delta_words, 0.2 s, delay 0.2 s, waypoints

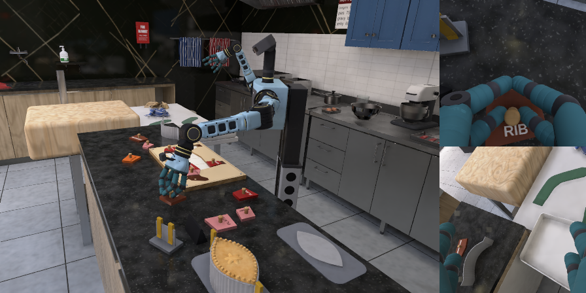R -63 205 2157, -79 60 11, 44 44 79, 112, tips 19 -66 131, 19 66 131, -19 66 131, -19 -66 131. L -166 521 950, -33 88 -34, -71 0 70, 0, tips 19 6 131, 19 -7 131, -19 -13 131, -19 13 131. Base. Camera 612, 1 34 94, 100 -3 0

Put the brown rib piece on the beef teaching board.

R right 0 tipaway 0 L left 4 up 30 away 55 cw 4t500497499i500505498m500505499r500495498 B500500500
